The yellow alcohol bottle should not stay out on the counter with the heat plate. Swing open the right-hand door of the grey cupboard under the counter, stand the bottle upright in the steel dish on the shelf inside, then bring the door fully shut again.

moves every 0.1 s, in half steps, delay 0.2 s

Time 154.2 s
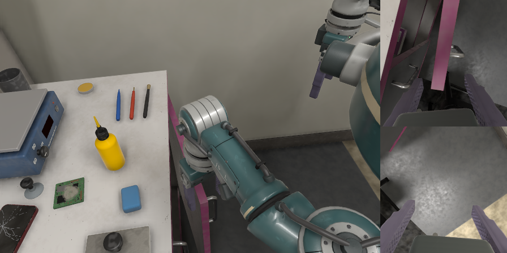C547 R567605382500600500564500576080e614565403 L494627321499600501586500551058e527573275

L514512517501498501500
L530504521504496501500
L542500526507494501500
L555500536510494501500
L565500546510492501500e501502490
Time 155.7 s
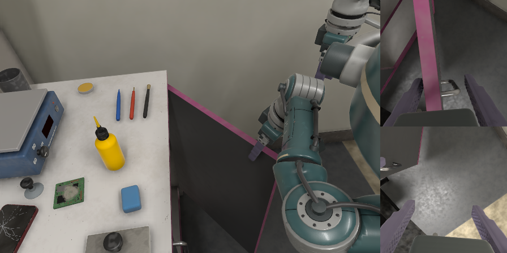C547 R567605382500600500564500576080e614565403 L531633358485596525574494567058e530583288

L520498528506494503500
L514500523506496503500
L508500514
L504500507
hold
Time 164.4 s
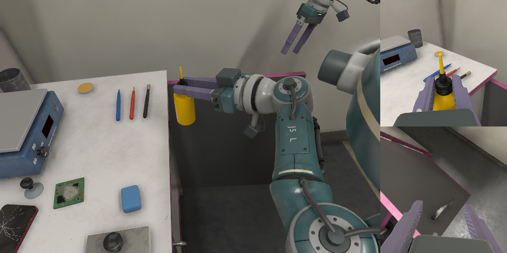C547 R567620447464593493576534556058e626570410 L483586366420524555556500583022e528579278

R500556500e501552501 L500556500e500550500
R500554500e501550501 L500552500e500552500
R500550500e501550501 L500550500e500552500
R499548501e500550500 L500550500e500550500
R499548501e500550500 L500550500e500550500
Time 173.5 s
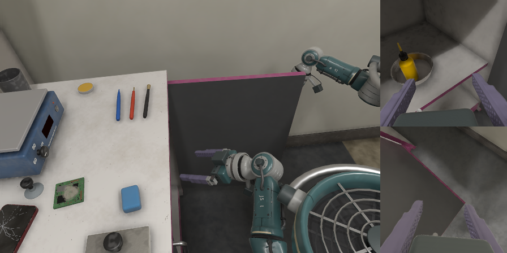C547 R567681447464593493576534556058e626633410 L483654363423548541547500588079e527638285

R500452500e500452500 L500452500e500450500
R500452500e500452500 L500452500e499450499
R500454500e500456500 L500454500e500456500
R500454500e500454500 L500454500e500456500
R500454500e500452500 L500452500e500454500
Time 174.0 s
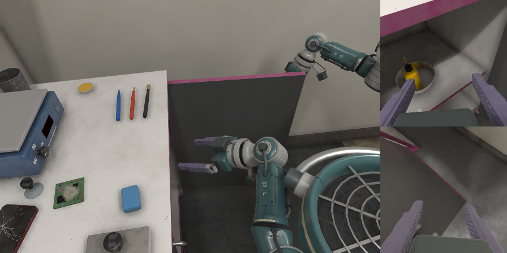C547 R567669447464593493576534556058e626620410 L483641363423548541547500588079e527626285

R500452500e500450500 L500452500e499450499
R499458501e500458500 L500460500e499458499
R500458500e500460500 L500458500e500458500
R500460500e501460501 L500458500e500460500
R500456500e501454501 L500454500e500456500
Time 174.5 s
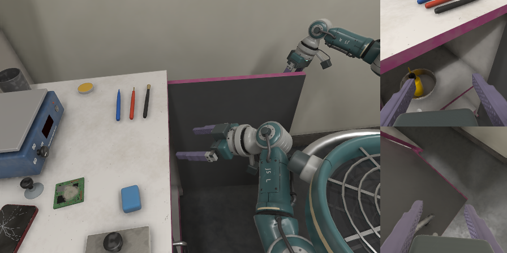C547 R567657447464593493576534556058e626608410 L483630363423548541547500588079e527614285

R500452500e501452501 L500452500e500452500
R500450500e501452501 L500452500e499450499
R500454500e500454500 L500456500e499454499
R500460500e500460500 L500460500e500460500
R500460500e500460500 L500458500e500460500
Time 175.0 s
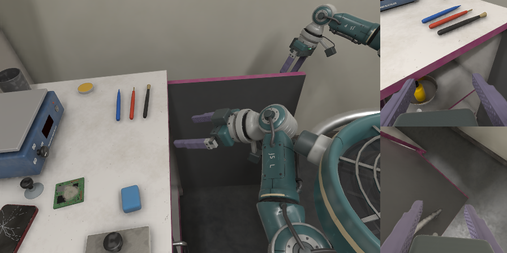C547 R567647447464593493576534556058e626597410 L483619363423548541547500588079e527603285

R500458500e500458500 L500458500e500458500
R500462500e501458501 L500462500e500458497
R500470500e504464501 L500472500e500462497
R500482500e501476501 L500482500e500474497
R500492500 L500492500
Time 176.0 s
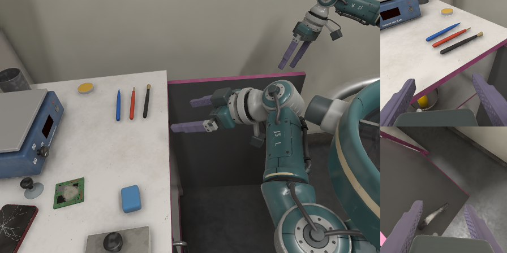C547 R567634447464593493576534556058e626584410 L483606363423548541547500588079e527589285

R466506449501480493500 L551512509492482477500
R468504450500482494500 L557518512487478473500
R473500456499486496500 L554522512487478473500
R479500453496490496500 L544522513490482479500
R479500442493492499500 L530520510494488486500
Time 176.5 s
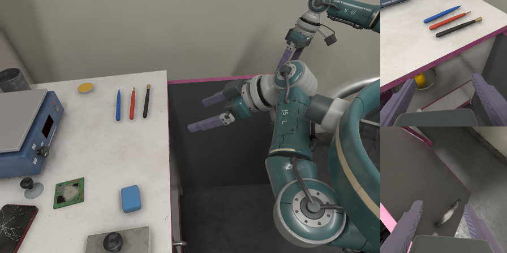C547 R561635437469595490570530565058e622584408 L493608365427562529536499593079e529587295

R471504422489490500500 L514512506
R462504408484488501500 L504506501
R452506395480488506500 L500500500499500499500
R447506389479492510500
R443508391479494513500
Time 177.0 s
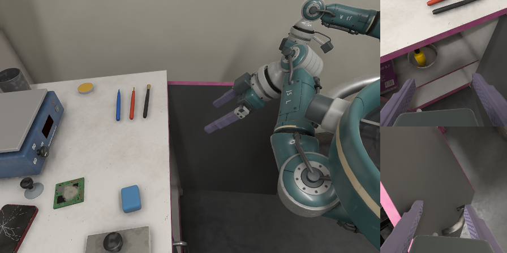C547 R555635424472594482565532569058e620586407 L499612368432571520528500596079e532587303

R440510394479496515500
R435510395479498518500
R433512398479500521500
R428512402482504524500
R427512406481508527500
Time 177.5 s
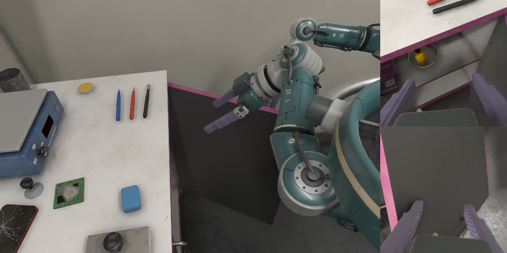C547 R540638394464586463556552565058e615593403 L499612367432571519527500596079e532587304

R430510415484510527500
R435510426487510527500
R441508438490510524500
R446508449493510521500
R455506457494510517500
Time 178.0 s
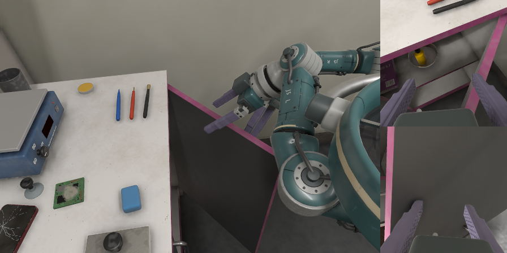C547 R524640374447571455547570554058e612602397 L499612367432571519527500596079e532587304

R462506464496510516500
R466506472496508513500
R470504476497506511500
R475504480497506508500
R480502483497506508500
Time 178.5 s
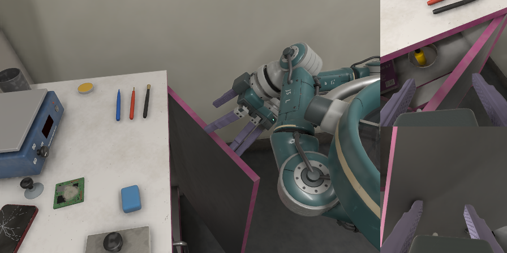C547 R512642361432558456539580545058e608607391 L499612367432571519528500596079e532587304

R485502487499504507500
R489502491499502504500
R493502496500502503500
R497500497
hold
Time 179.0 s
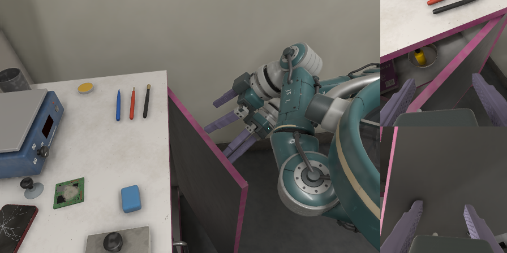C547 R507643357427553457536583543058e606609387 L499612367432571519528500596079e532587304

hold
hold
R507510510500500500522 L508512506500496497500
R518522521 L523530511500490494500
R534542540 L535560519499484490500
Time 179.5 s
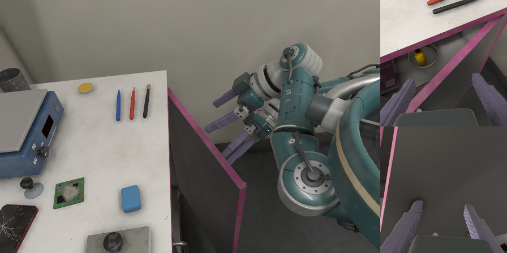C547 R507643357426552458535584542058e607609387 L499612367432571519527500596079e532587304

R546558555 L540582520499482487500
R553568562 L525588511497482486500
R553566562 L503578497497482489500
R542552548 L480552486499486493500
R527536533 L469530480499492496500e493504487
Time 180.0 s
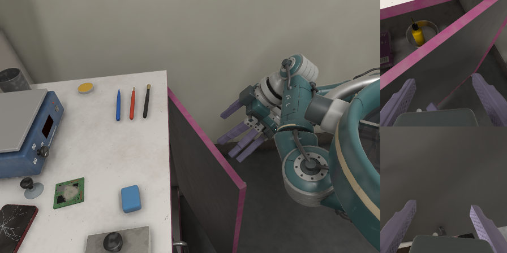C547 R517656368426552458535584542079e615616392 L506629371437577509514500599079e537593311

R511518514 L456510476
R503506506 L445502470500498500500
L431500464
L422500464
L424500469
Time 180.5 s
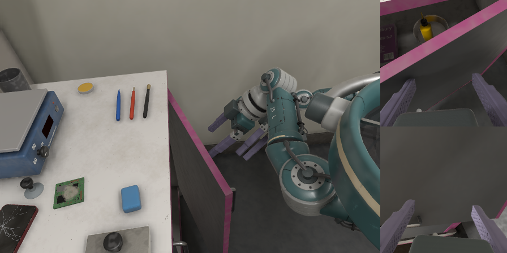C547 R522662374426552458535584542080e620619393 L496634365439579505508500600079e535595308

L432498477500498500500
L445498484
L456500490
L462500493
L469498494
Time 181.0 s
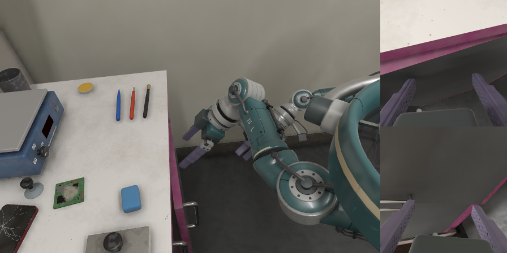C547 R521662374426552458535584542080e620619393 L480634359440580504507500600079e533594304

L475498497
L480500497
L487500499
hold
hold
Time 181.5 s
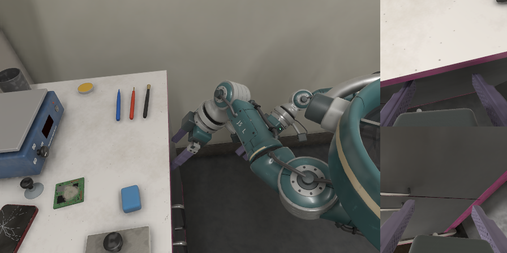C547 R521662374426552458535584542080e620619393 L473634358439579504507500600079e533592305

hold
hold
hold
R494498500
hold
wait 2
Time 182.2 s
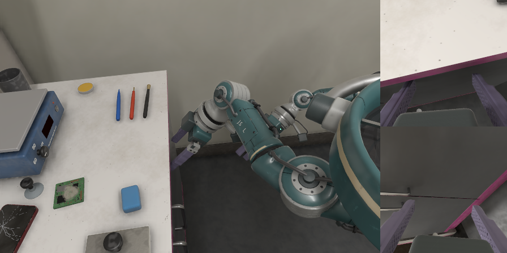C547 R522662374426552458535584542080e620619393 L473634358440580504506500600079e534592306

L507498501
L524496502
L552492504
L569490505
L565490506e496502490
L545494503e497496494
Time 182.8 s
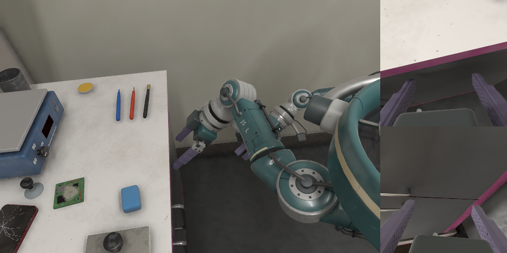C547 R521661374426552458535584542080e620619393 L478633358439579504507500600079e533593303

L521496502
L508498500
hold
hold
hold
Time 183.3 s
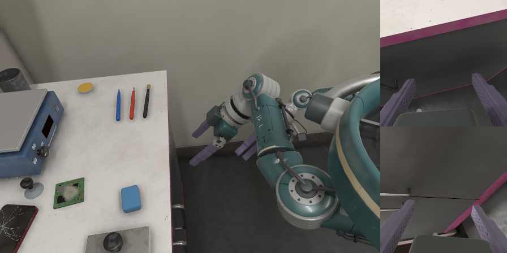C547 R521662374426552458535584542080e620619393 L487632359439579504507500600079e532593302

hold
hold
hold
hold
hold
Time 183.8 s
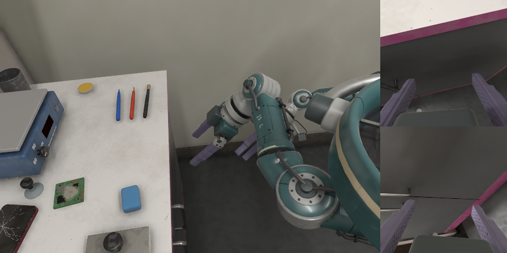C547 R521662374426552458535584542080e620619393 L488632359439579504507500600079e532593302

hold
hold
hold
hold
hold
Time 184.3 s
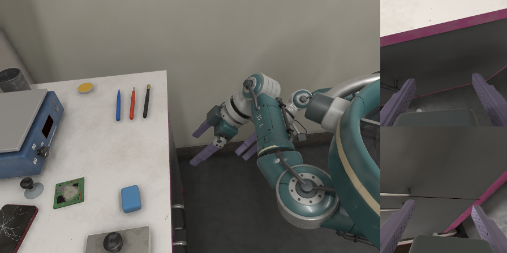C547 R521662374426552458535584542080e620619393 L488632359439579504507500600079e532593302

done
